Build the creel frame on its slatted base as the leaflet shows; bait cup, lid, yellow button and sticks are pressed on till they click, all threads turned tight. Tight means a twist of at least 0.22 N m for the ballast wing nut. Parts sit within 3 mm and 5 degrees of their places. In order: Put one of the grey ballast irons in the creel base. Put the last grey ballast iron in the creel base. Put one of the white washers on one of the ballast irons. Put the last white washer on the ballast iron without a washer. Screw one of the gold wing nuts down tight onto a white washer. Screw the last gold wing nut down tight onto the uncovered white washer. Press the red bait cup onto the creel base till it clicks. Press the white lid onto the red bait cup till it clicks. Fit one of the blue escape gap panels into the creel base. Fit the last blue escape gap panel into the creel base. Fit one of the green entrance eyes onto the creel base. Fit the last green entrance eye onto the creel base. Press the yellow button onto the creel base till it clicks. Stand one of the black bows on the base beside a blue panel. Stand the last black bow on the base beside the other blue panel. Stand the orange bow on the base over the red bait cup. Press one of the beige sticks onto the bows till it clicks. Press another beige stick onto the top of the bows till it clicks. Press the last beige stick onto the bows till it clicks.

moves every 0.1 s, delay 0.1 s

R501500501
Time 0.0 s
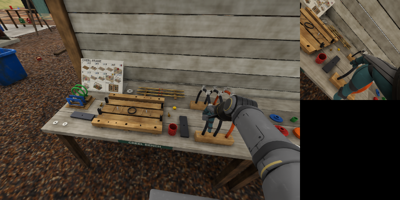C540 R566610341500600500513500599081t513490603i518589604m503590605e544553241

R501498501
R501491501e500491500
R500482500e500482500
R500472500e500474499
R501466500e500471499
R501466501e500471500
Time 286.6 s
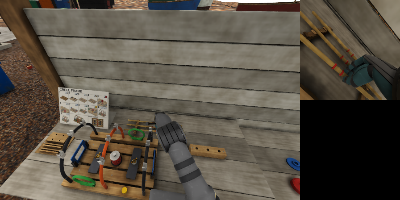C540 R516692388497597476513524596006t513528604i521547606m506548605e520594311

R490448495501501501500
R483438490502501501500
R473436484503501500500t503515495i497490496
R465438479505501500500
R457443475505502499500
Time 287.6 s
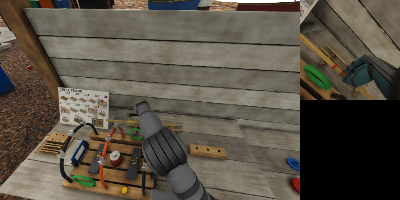C540 R491653375496599487516513598006t513528604i521547606m506548605e511572288

R448452470506502499500
R448452471506502499500
R448453471506502499500
R450457472507502500500
R460477477t504515495i497489496
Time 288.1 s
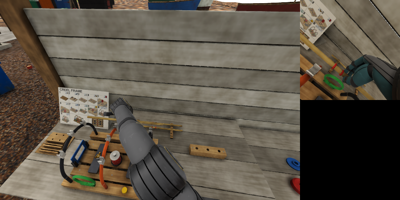C540 R468633363497600497519503598006t513528604i521547606m506548605e505568272

R472498484504501500500
R486511492
R494511497
R499506499
R501503500
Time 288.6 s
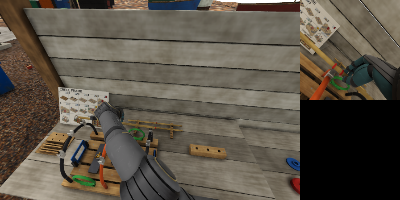C540 R461633359497600501520500598006t514528604i521547606m505547605e502569268

hold
hold
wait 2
R501500500500499501500
R501502500500496502500
R501504500500495503500
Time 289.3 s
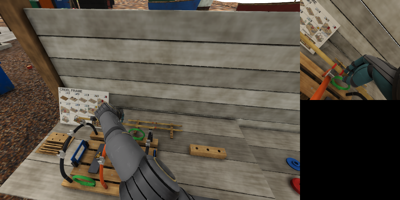C540 R461634359497600501520500598006t514528605i521547606m505547605e503569268

R501505500
R501506501i497488495m499495498
R501507501
R501508501
R501508500
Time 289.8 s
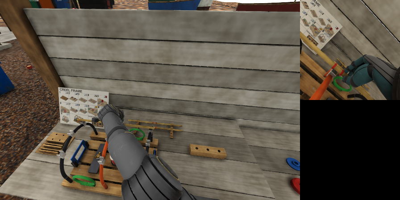C540 R461636359495600500516500599006t514528605i521546606m505548605e503569269

R501507500
R501507500
R501507500
R502508500
R502507500
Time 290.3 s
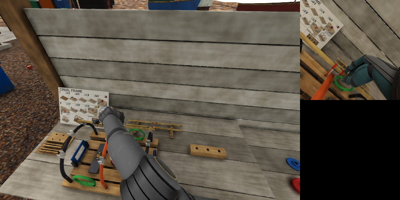C540 R461639359495600500516500599006t514528605i521546606m505547605e502570269

hold
hold
R501499500
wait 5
Rt502514496i497489496m500496499
Rt501506498i499495498m500498499
Rt500499500i500501500m500501500
hold
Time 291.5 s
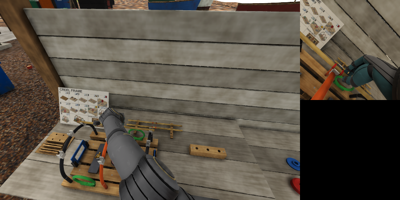C540 R461641359495600500516500599009t513527605i521548606m505548605e502570269

Rt500498500i500502500m500502500
Rt500498500i500502500m500502500
R501494500t500496500i500504500m500504500
R501489500500500499500t500496500i499508499m500505500
R500487499500500497500t500499500i499506499
R500490498499500495500t500505500i499495499m501497500
Rt500507500i500494500
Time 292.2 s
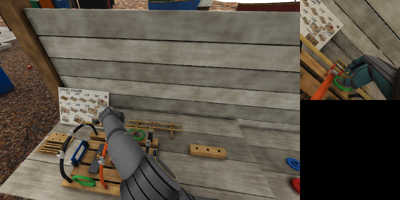C540 R461638359496600500516500599019t513523605i520555605m505554605e502569269

Rt500507500m500495500
R501501500t500506500i500494500m500495500
R501504500500500499500t500506500i500494500m500495500
R501507500t499505500i500494500m500495500
R501509500t499506500m500495500
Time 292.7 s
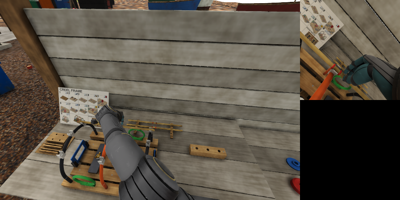C540 R461638358500600500516500599001t513532605i520545606m506546606e501570269

R501509500t500505498i499496499m500497499
R500511500t501511496i498494497m499495498
R500512499t501512495i498494497m499495498
R500513498t502516494i498492497m499493498
Rt502511496i499494498m500496499
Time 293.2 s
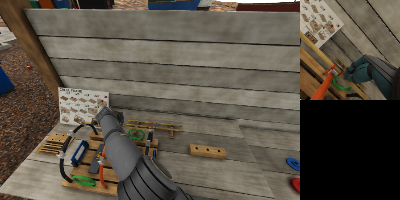C540 R460639359500600501516499599000t512536604i520541605m505542603e501571269

Rt501508498i499496499m500497501
hold
Rm500497500
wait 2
R500505498
R501496499t501507497
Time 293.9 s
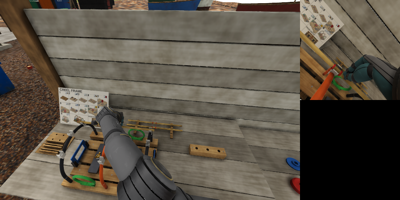C540 R460639359500600501516499599000t512536605i520541605m505542603e500571269

R503484500t501502498i500501500m500501501
R509474505499500501500t501492499i502510501m500509501
R524480517499500501500t501486500i501515501m500514501
R541497529498500501500i501515501
R553516538497499501500i499510499
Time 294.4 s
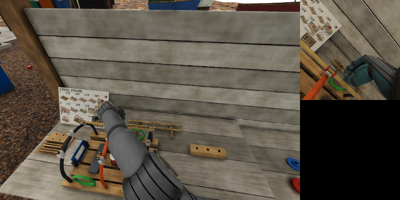C540 R466633362500600499516501599015t513526604i521553606m505554605e505568271

R558525542496499501500m500503500
R559528543496499501500
R560529543496500501500
R560529543497500501500
R560529543497500501500
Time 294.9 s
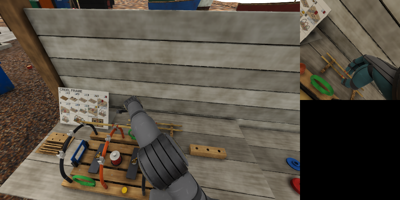C540 R486643377499600494515506599022t513522604i520557605m505557605e509569281

R559530543497499501500
R558533542497499500500
R555539540497499500500
R550546536497499500500
R541555529498500501500
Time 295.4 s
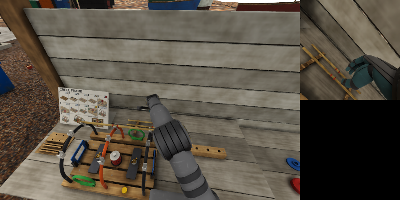C540 R509657394499599489514511598023t513522604i520557605m505557605e519579301

R531564521498500501500
R519570513
R510572506
R504567502
R502557500
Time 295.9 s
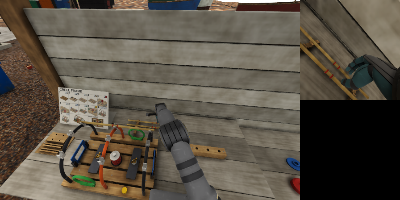C540 R517683400498599487514514598023t513522604i520557605m505557605e522594312

R501539500
R500521500
R501509500
hold
R501501500
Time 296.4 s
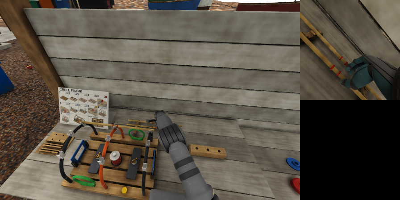C540 R517694400498599487514513598023t513522604i520557605m505557605e522601314

hold
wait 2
R501510499
R501518498t500503500i500498500m500497500
R501519498501500500500t500505500i500496500m500495500
R501513499m500495500
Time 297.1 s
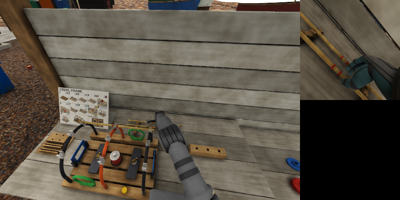C540 R517697400498599487514513598021t513523604i520556605m505556605e522604315

Rt499504500i500496500m500495500
R501501500500499500500t499504500i500496500m500495500
Rt500504500i500496500m500495500
R500499500500500500500t500502500i500496500m500497500
Rt500499500i500495500m500500499
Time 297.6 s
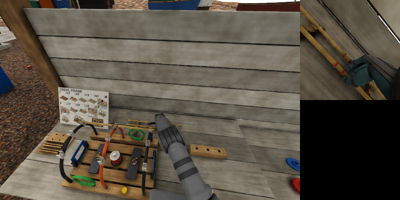C540 R517699399498599488513513598010t513528605i520550605m505550606e522604315

Rt500503499i500499500m500497499
Rt501510497i499498499m500495498
Rt502516495i499496498m500492497
Rt502517494i499494497
Rm499492496
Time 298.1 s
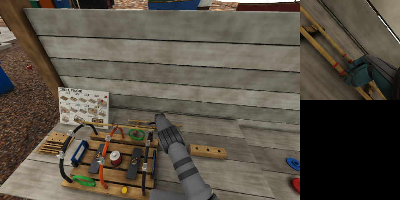C540 R517699399498599488514512598008t513529604i520549605m506549606e522605315

R501497500i499493498
R501492500
R501486500t501514495
R501482500
R501483499
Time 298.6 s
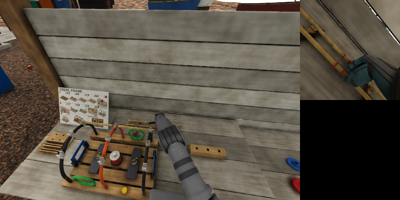C540 R517697400498599488514512598007t513529604i520549605m505549605e522602314

R501487500
hold
R501496500
hold
hold
